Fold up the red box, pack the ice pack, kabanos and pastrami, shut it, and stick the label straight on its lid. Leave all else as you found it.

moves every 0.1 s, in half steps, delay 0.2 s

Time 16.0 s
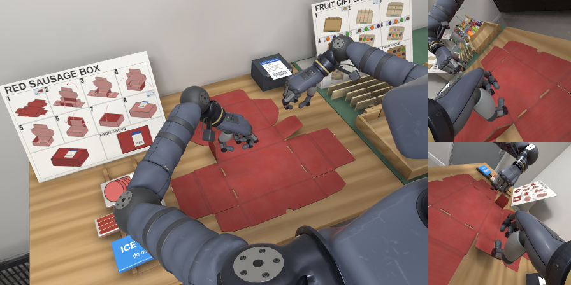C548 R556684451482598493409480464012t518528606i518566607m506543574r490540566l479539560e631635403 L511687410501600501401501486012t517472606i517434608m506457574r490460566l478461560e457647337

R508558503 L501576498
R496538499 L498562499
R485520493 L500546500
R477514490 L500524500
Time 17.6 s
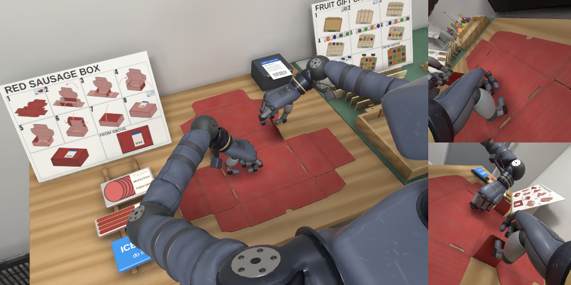C548 R535692441473596489411471465012t517528606i518566607m506543574r490540566l479539560e621642402 L514709408500600501401500488011t517472606i518435607m506457574r490460566l478461560e461656335

R485542496
R491538498 Li499497503
R494532501
R496520502t501499501
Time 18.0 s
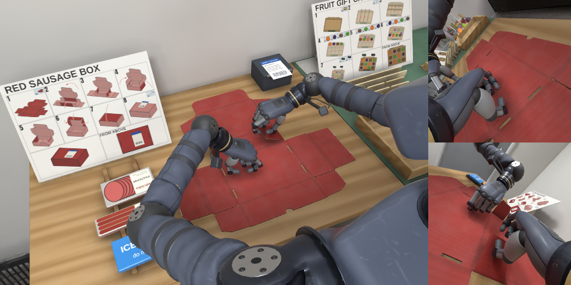C548 R529701439460590484416457466011t517529606i518566607m506543574r490540566l479539560e614650399 L514708408500600501401500488011t517472607i517435607m506457574r490460566l478461560e461656335

hold
Li499497502
R500506500 Li499496502
R506484502t500499500e521490506 Lt500501500
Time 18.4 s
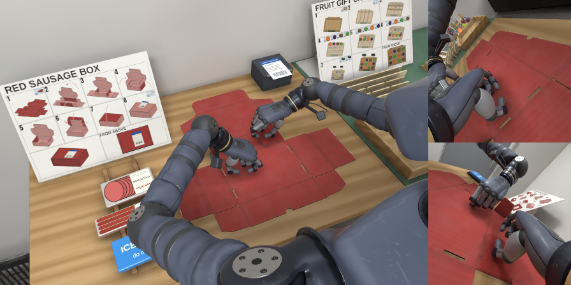C548 R528704439461591485416458466011t517529606i518566607m506543574r490540566l479539560e611651398 L514708408500600501401500488011t517472607i517435608m506457574r490460566l478461560e462656335

R515460507 L498508499
R529440515503500492500t500499500 L498472499
R542434518506500482500 L498430499i499496503
R546430519507500478500 L499406502i500501500e480460510
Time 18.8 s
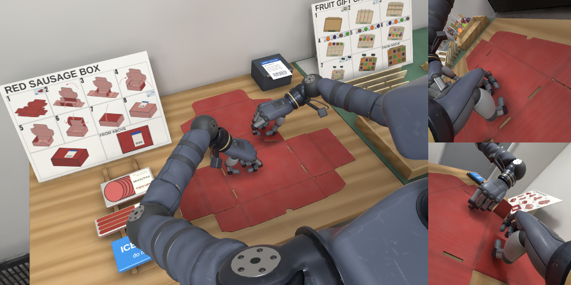C548 R531698440462591485415459466012t518528607i518566607m506543574r490540566l479539560e618647400 L513708407500600500401500488012t517472607i517433608m506457574r490460566l478461560e461656335

R543436516509500476500 L493408505501498498500t500500499i500502498e481458511
R530456511506500482500 L474432523502490491500t500499500i501503498
R516476505503500490500t500501500 L455456544503482487500t500499500
R505492504 L441474555504478482500
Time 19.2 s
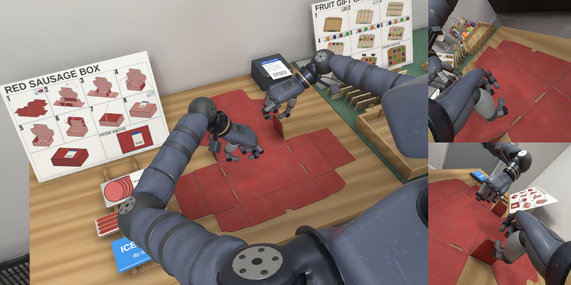C548 R540686444476597490410474464012t518527607i518566607m506543574r490540566l479539560e625638403 L513691408501600501401501488013t517473607i517432609m506457574r490460566l478461560e457649336

R500496503501500498500 L435482560505476481500
R501502508502500497500 L437490557504478485500
R502506517502500494500 L444496552503482492500
R503514528503500490500 L453508544498488503500
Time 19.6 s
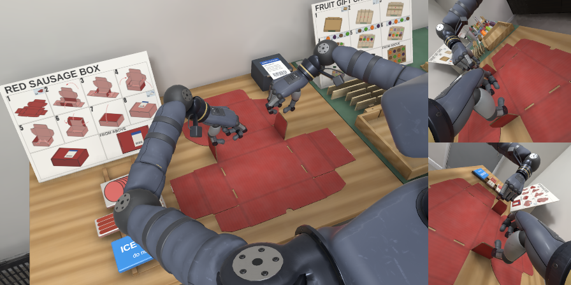C548 R542682445481598492409480464012t518528607i518566607m506543574r490540566l479539560e626635404 L500684421514599505406515470011t517472607i518434608m506457574r490460566l478461560e458646339

R506518535506500487500 L461516533496496512500
R505514527506500489500 L475514519497500510500
R502506514 L488506509
R500502503501500498500 L499502502500500503500
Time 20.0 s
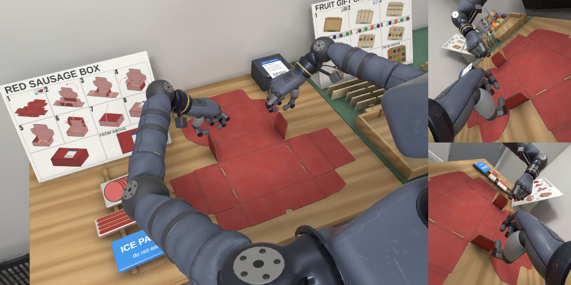C548 R543685450488599495408487464011t518528607i518566607m506543574r490540566l479539560e620633405 L491685429512599504408513464011t517472607i518434608m506457574r490460566l478461560e461643344

hold
R500500500
hold
R500502500 L498502499
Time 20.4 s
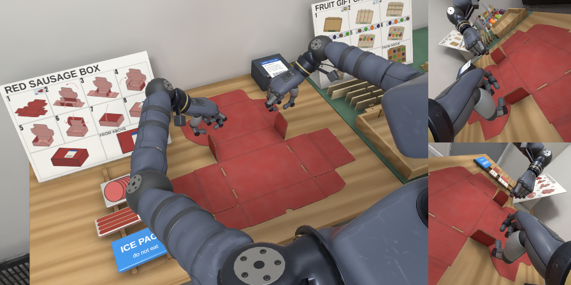C548 R544686452490599496408489463011t518528607i518566607m506543574r490540566l479539560e617633405 L489686431510599504407511464011t517472607i518434608m506457574r490460566l478461560e462642345

R500514500 L498514499
R500530500 L500528500
R500536500 L500536500
R500534500 L500534500
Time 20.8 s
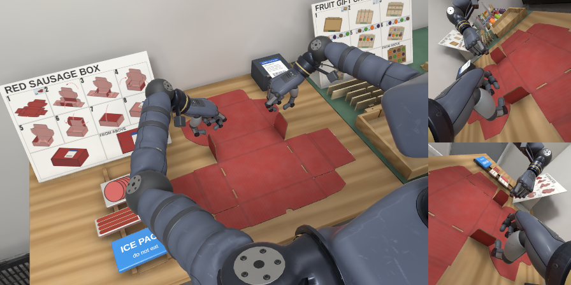C548 R544687452490599496407489464011t518528607i518566607m506543574r490540566l479539560e617633405 L489687430510599504407510464011t517472607i518434608m506457574r490460566l478461560e463643345

R498520499 L500520500
hold
hold
Rt500504500i500496501 L501500498t500497500i500504500
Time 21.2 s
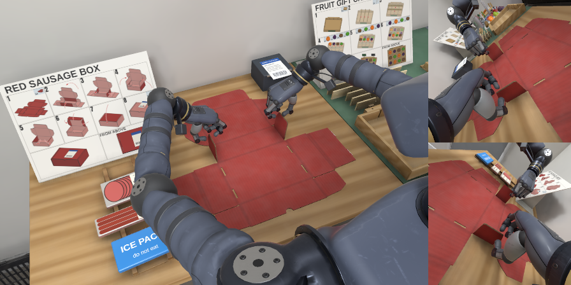C548 R544694452490599496407489464011t518528607i518566607m506543574r490540566l479539560e615636404 L489694431510599504407511464011t517472607i518434608m506457574r490460566l478461560e464645345

Rt500505500 Lt500496500i500505500
Ri500495500 Li500505500
Ri501494500 Lt500497500i501505500
R501500498i501494500 Li501505500
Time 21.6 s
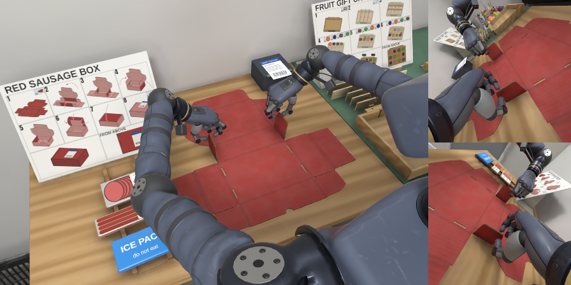C548 R544694452490599496407489464007t518531607i518563608m506543574r490540566l479539560e615636404 L489694430510599504407511464008t517470607i518437608m506457574r490460566l478461560e464645345

Rt500502500i501494500 Lt500498500i501505500
Rt500502499i501494499 Lt500497500i500505500
Rt500503499i501494499 Lt500497500i500505500
Rt500503500 Lt500497499i500505499
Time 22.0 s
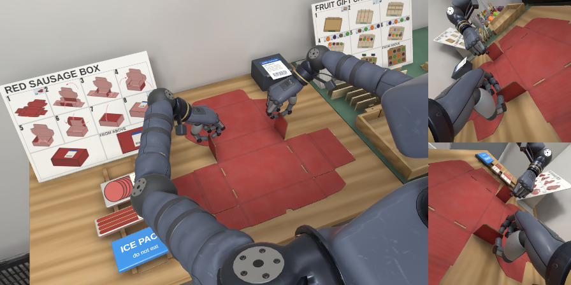C548 R544694452490599496407489464001t518534607i519557609m506543574r490540566l479539560e615636404 L489694430510599504407511464001t517467607i519443608m506457574r490460566l478461560e464645345

Rt500503500 Lt500497499
Rt500502499i500497499 Lt500497500
Rt501508495i501491494m500500498r500500498l500500498 Lt501495497i501506496m500500499r500500499l501500499
Rt502515490i503485489m501500497r500500497 Lt502488492i503512491m500500497r500500497l501500497
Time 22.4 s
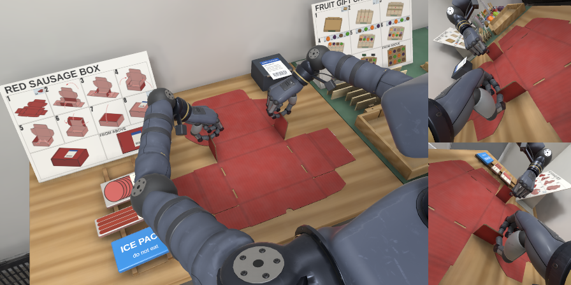C548 R544694452490599496407489464000t518537607i520552608m506543574r490540566l479539560e615636404 L489694430510599504407511464000t517463606i519448608m506457574r490460566l478461560e464645345

Rt502517489i503484488m501500497r500500497l501500497 Lt503483488i504517487m500500497
R502500497t502518489i502483487m500500497r500500497 L501500498m500500497r500500497l501500497
R511500483i504482487m500500497r500500497l501501497e534496502 L511500486t502482488i504518487m500500497r500500497l501500498
R522500469t503518488i504482486m500500497r500500497 L521498470m500500497r500500497l500500498e472512471
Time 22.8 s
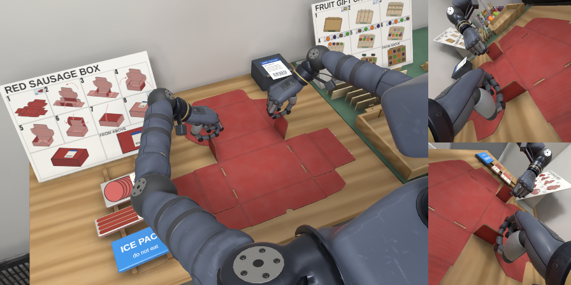C548 R544694452490599496407489464000t517537606i519551608m507543571r490540563l479539557e615636404 L489694430510599504407511464000t518462606i519448607m507457571r490460564l479461557e464645345

R528500461500502500500m500500497r500500497l500500498 L524498463500502500500m500500497r500500497l500500498
R528500461m500500497r500500497l500500498 L526500464
R528500461500502500500 L524500466500502500500m500500497r500500497l500499498
R524500463t502514491i503486490m500500498 L522500469t502486491i503514490
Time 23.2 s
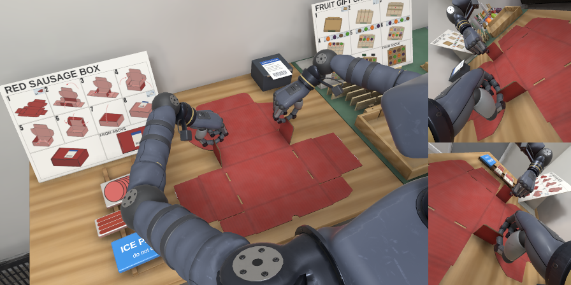C548 R549694444490599496407490464000t517537606i519551608m506543567r490540559l479540554e629637403 L494694423510599504407510464000t518462606i519449608m507457567r491460560l479461554e459648338

R516500477t501505497i501495497m500500501r500500501 L513500480500502500500t501495497i501505497m500500501r500499500l501500500
Rt500499500i500501500l500500501 Lt500501500i500499500r500500502l500501501
Rt500498500i500502500 Lt500502500i500498500
Rt500496500i500504500 L499500502498500499500t500504500i500496500
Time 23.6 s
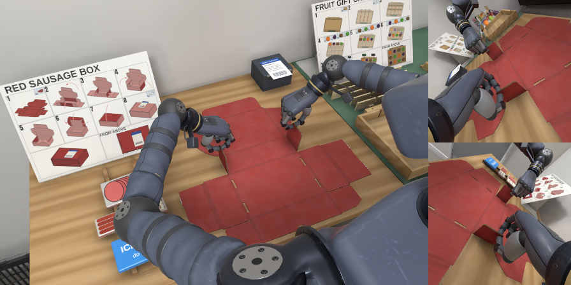C548 R552694439490599497407490465000t517537606i519551608m507543566r491540559l479540553e637637401 L497694419509599504407510466000t518463606i519449608m507457566r491460559l479460553e457650335

R498500499t500495500i499504500 Lt500505500i499496500
R498500499500502500500t500491499i498513500m500500504r500500502l500499502 Lt499510500i498487500m500500503r500500502l500500502
Rt500493500m500500505l500499504 Lt499506500m500500505r499499504l501501502
Rt500497500m500500505 Lt500503500m500500505l501501503
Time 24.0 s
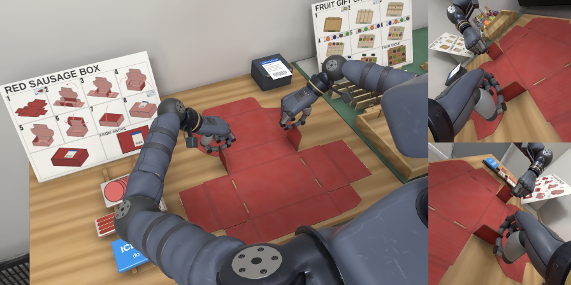C548 R552694439490599497407490465002t517532606i519556608m507543567r491540559l479540554e636637401 L497694419510599503407510466002t518467606i519444608m507457567r491460560l478461554e457650335

Rt500500501m500500504r500500502l500500503 Lm500500504r500500503l500500502
R500494500 L501496498r500500502l500500502
R503470500r500500502l501500502 L500470497r500500502
R507446495499500502500r500500502 L499446492l500500502
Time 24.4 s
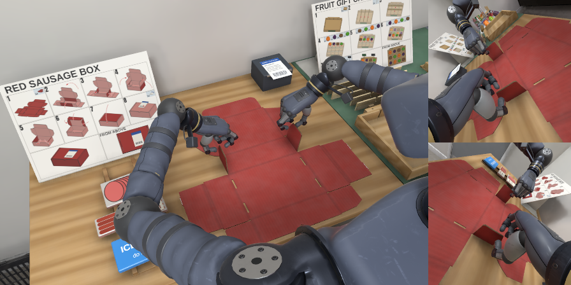C548 R552694439490599497407490466012t517528606i517566608m507543573r491540562l478539558e637637401 L497694419510599503407510466011t517472606i517434608m507457573r490460564l479462557e457650335

R521448476498500503500 L499448469502500497500
R539464457498500506500r499500502e566484484 L500464442503500492500l500499501
R554480438498500509500e586490471 L499482418502500491500e453506424
R564492428495500509500e595498457 L500492403503500490500e452506409
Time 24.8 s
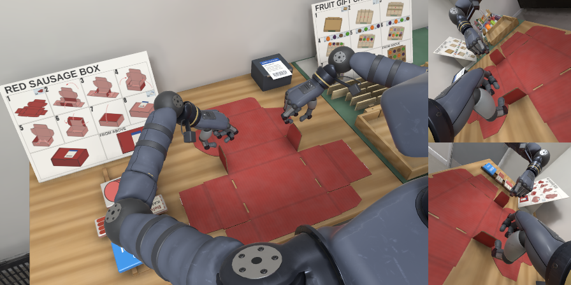C548 R557684434488599496407487466012t517528607i517566608m507543574r490540565l479539560e646633400 L497684412512599505407513466011t518472606i517434608m507457574r490459566l478461559e451649329

R566504422495500509500r500500501e590500451 L502504397503500490500
R565510424497500508500e581496449 L504512398501500493500
R562520424496498505500e576494445 L504520401501500496500
R561528423e568490446 L504526404
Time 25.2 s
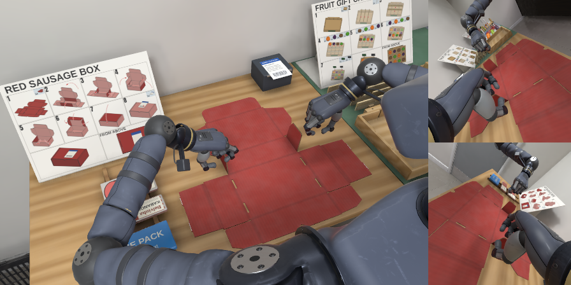C548 R569683420482598494408481466012t517528607i517566608m507543574r490540566l479539560e661632392 L497683393518598507408519466011t518472606i517434608m507457574r490459566l478461560e443650313

R561532423 L506530405
R559532425 L506534405498502499500
R556534429 L506536408
R549538434 L507538417
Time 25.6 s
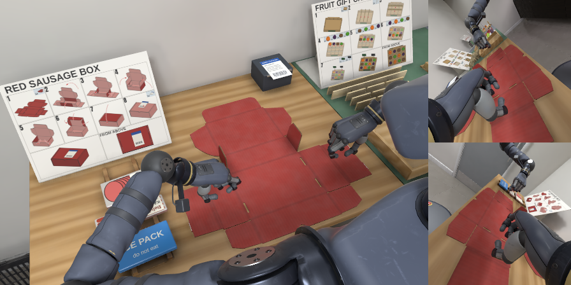C548 R582689403480598493408479466012t517528607i517566608m507543574r490540566l479539560e677630380 L498689372519598508408520466011t518472606i517434608m507457574r490459566l478461560e437648292

R531546448 L511546440
R513552467 L512552466
R504538485 L507538485
R501518496 L504518495
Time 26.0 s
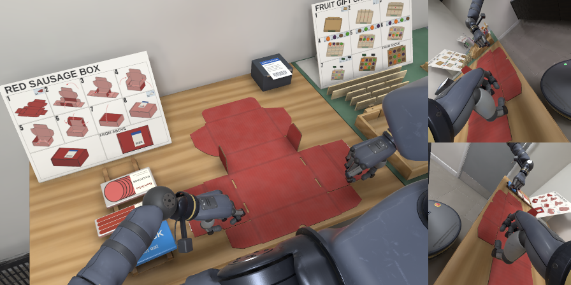C548 R591699389480598493408479466012t517528607i517566608m507543574r490540566l479539560e685627370 L500699356519598508408521467011t518472606i517434608m507457574r490459566l478461560e435643277

R501506498 L501506498
hold
hold
R500500500
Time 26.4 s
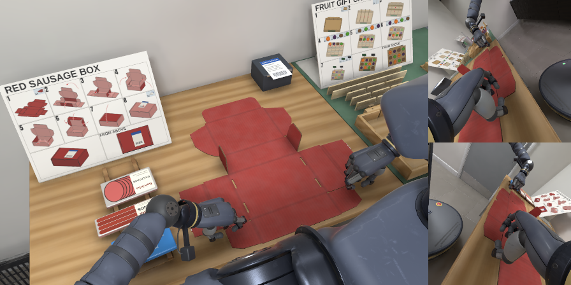C548 R591703388480598493408479466012t517528607i517566608m507543574r490540566l479539560e685629369 L501703355519598507408521466011t518472606i517434608m507457574r490459566l478461560e436644276

hold
hold
R497510498 L504510501
R494522498 L509522502
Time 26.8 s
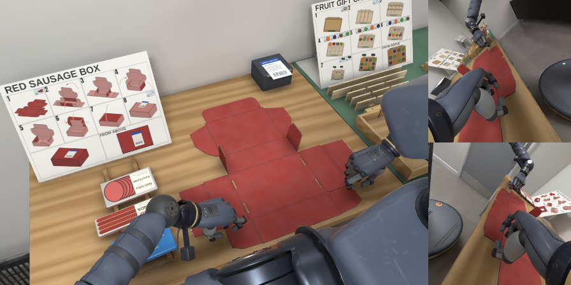C548 R591703388481598493408479466012t517528607i517566608m507543574r490540566l479539560e685629369 L501703355519598507408521466011t518472606i517434608m507457574r490459566l478461560e436644276

R494526498 L510526503
R491524498 L512524504
R488514496 L513514506
R487504494 L513504506
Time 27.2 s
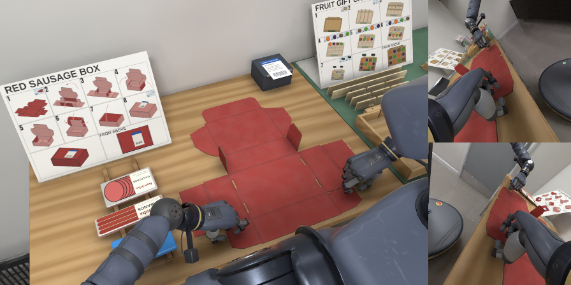C548 R590707388481598493408479466012t517528607i517566608m507543574r490540566l479539560e684631370 L503707355519598507408521466011t518472606i517434608m507457574r490459566l478461560e437647277

L509502502
R494500498 L506500502
R494490498 L506490502
R494480498t500502499 L506480502
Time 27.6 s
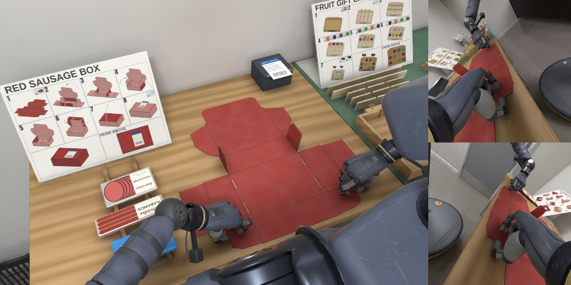C548 R588708387481598493408480466013t517527607i517566608m507543574r490540566l479539560e683632371 L504708356519598507408520466013t518473607i517434608m507457574r490459566l478461560e438649279

R492468497 L509468502t499498499
R489460494t500503498 L512460501t499497498
R481456492e501482506 L519456505e494488511
R473454489t500504498 L525454510t499496498e496494518
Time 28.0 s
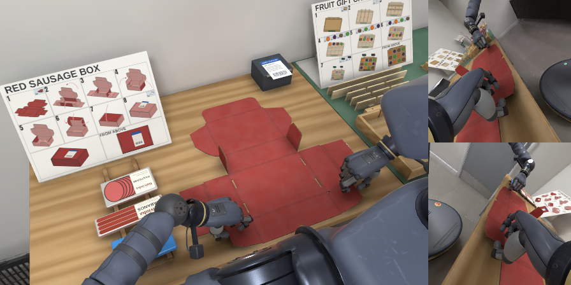C548 R588703387481598493408480466014t518526607i517566608m507543574r490540566l479539560e684631371 L505703356519598507408520466014t518474608i517434608m507457574r490459566l478461560e437648279

R464458487 L534458514e500504526
R458464485 L540464517t500496499
R451472482t500503500 L548474520
R446482481t500503500 L552482521t500497500
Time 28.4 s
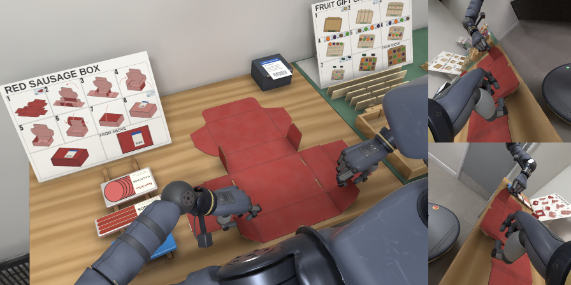C548 R582694385481598493408480466012t517528605i517566608m507543574r490540566l479539560e683628373 L511694358519598507408520466012t517473606i517434608m507457574r490459566l478461560e436646282

R445492480 L557492522
R443502478499500502500 L558502523500500497500
R443514478496500512500t499498502 L555514523504498488500t500502502
R448524479493500522500t500497503 L551524520509498479500t500503503
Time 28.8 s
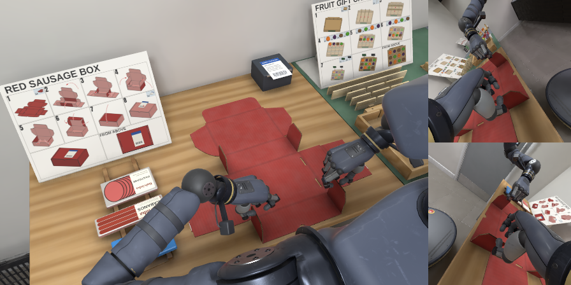C548 R569690380480598493408479466008t518532604i517566608m507543574r490540566l479539560e675633380 L524690363520598507408521466007t517468604i517434608m507457574r490459566l478461560e441654294

R458532482489500527500t500496503 L543532513511500473500t500504503
R467536487489500527500t500497502 L534538512511500473500
R478542493494500518500 L522542507506500482500
R487542494t500498501 L513540506t501502500
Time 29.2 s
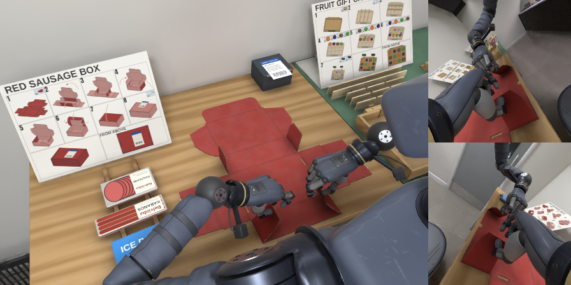C548 R559695376466593486413463468011t517529607i517566608m507543574r490540566l479539560e672640381 L533695367535593513413537468011t517471607i517434608m507457574r490459566l478461560e445661294

R492536497e489516501 L508536503
R494530498t500499500 L506532502
R496518499 L504518501
hold
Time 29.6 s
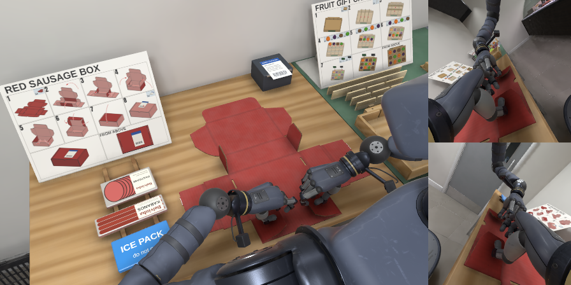C548 R556704375461591485415458468012t517527607i517566608m507543574r490540566l479539560e669647380 L537704368540591514415542468012t517473607i517434608m507457574r490459566l478461560e449666293

hold
R500506500 L499506502t501500500
R504484501 L494486498
R512458504499500502500t500499500 L487460494
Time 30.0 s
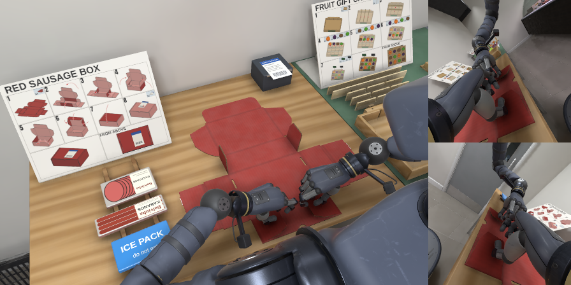C548 R556704375461591486415459468012t517528607i517566608m507543574r490540566l479539560e668647380 L537704368539591515415541468012t517473607i517434608m507457574r490459566l478461560e450667293

R529438512502500494500 L470438489498500506500
R543432516507500485500 L458430482494500518500
R551432520509500476500t500501500 L449430480491500524500
R554436525508500473500 L441436484490500525500
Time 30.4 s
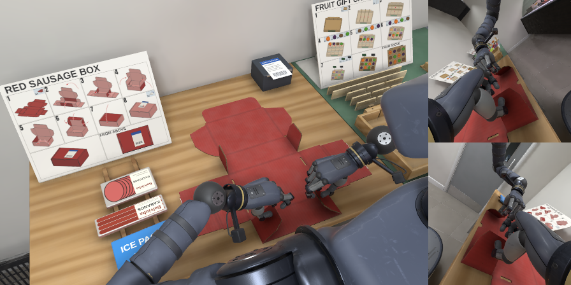C548 R561694377465593487413462468013t517527607i517566608m507543574r490540566l479539560e672642380 L532694366535593513413538468012t518473606i517434608m507457574r490459566l478461560e446662292

R559454541508500481500 L428456492491500518500t499500500
R565476556503500490500 L416476500495500509500
R565494566 L408492507
R561504571e517480485 L406504510
